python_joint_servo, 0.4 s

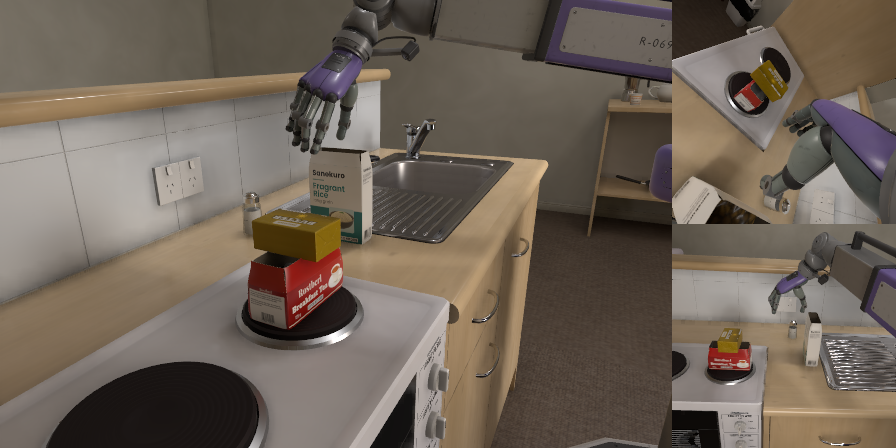R joints 25 100 136 27 -76 -76, 695 -217 210, 13 -23 -96, 71 70 -7, 80, tips 15 0 122, 22 95 122, 4 95 123, -12 96 119, -28 95 102. Torso joints 707. Camera 885 523 332, -25 -91 -33, -96 27 -3
arm.servo_j([0.440, 1.748, 0.136, 0.470, -1.335, -1.331])
arm.gripper.move(0.080)
arm.move_thumb(0.015, 0.000, 0.122)
arm.move_index(0.022, 0.095, 0.122)
arm.move_middle(0.004, 0.095, 0.123)
arm.move_ring(-0.012, 0.096, 0.119)
arm.move_little(-0.028, 0.095, 0.102)
torso.move(0.707)

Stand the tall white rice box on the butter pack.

arm.servo_j([0.585, 1.746, 0.141, 0.522, -1.408, -1.454])
arm.move_middle(0.004, 0.096, 0.123)
